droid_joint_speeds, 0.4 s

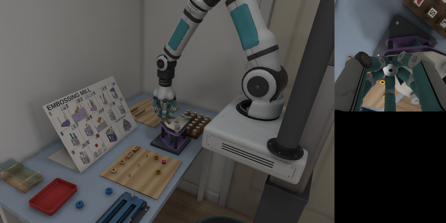R joints 6 25 125 0 30 -168, 477 -45 149, 0 0 -100, -95 31 0, 21, tips 0 -17 147, 17 -6 146, 11 15 146, -11 15 146, -17 -5 147. Torso joints 721. Base. Camera -65 792 686, 47 -75 -46, -83 -55 5

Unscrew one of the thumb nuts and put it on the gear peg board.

[0.00, -0.04, 0.00, 0.00, 0.04, 0.00, 0.96, 0.000, 0.000, 0.000, 0.000, 0.000, 0.000, 0.000, 0.000, 0.000, 0.000, 0.000, 0.000, 0.000, 0.000, 0.000, 0.000, 0.000, 0.000, 0.000]
